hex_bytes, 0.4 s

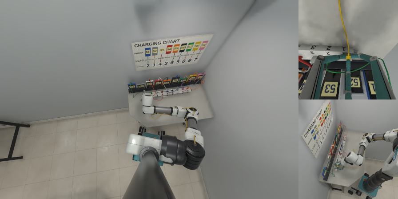R -44 1031 437, -10 87 49, -94 -24 24, 13, tips 0 -13 199, 11 8 199, -10 6 199. Base. Camera 1078, 0 93 36, 100 0 0

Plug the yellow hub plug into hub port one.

8077FE806800800800DF780074A82B8C786F841733873840800800800
